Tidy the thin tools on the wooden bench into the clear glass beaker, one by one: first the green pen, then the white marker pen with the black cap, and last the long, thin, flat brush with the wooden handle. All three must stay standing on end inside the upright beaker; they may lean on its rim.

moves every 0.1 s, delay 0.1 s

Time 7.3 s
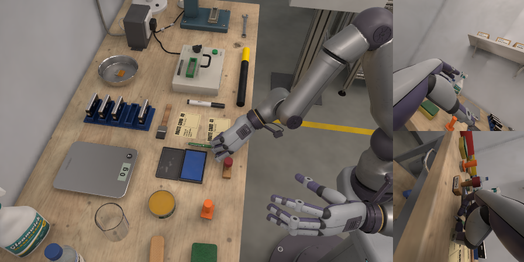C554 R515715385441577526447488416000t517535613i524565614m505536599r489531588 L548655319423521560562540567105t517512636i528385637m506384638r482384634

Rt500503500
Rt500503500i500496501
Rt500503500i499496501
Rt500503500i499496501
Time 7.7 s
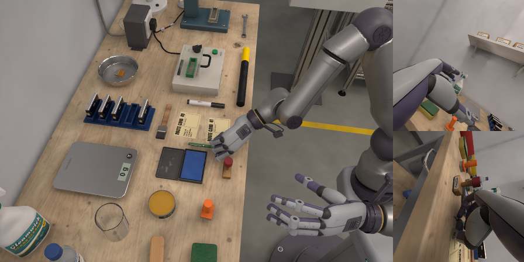C554 R515715385441577526447488416000t517539613i524560614m505536599r489531588 L548655319423521560562540567105t517512636i528385637m506384638r482384634

Rt500500498i500500499m500500499
Rt501502497i500499498m500499496r500499496
Rt501504496i500497496m500498495r500498495
Rt501504498i500497498m500498495r500498495
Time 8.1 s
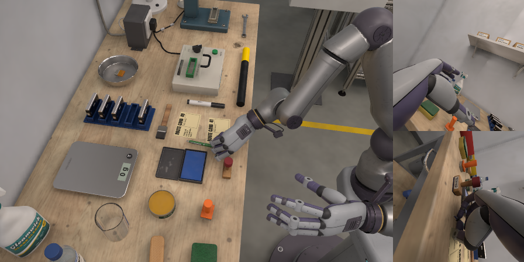C554 R515715385441577526447488416000t517539613i524559613m506536597r489531588 L548655319423521560562540567105t517512636i528385637m506384638r482384634

Rt500504498i500495498m500498495r500499495
R501498500m500498495r500499495
R501494500m500498495r500499495
R500491501i500496498m500499495r500499495
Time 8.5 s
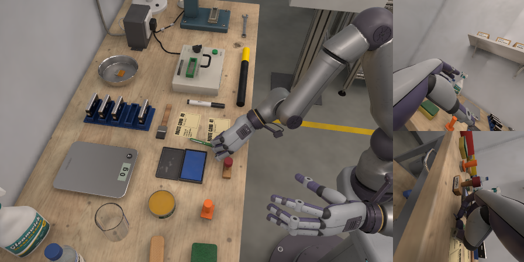C554 R515715385441577526447488416000t518540613i524559613m506533590r489529580 L548655319423521560562540567105t517512636i528385637m506384638r482384634

R499490500t499501498i500498499m500499495r500499495
R500488500m500499496r500500496
R500486500m500500498r500501498
R500486500m500501500r500501500
